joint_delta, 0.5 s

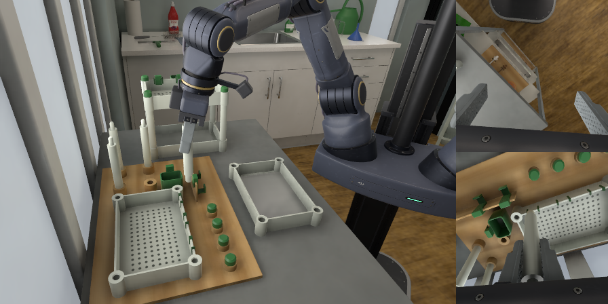R joints 8 29 -7 66 -26 73 50, 551 -424 193, 11 -18 -98, 86 52 0, 19. L joints -37 12 -2 91 -16 90 37, 367 90 292, 0 0 -100, 0 100 0, 110. Torso joints 503. Base. Camera 991 -99 506, -76 -39 -52, -48 88 4

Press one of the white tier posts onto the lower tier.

R364470504645464468679481 B500500500
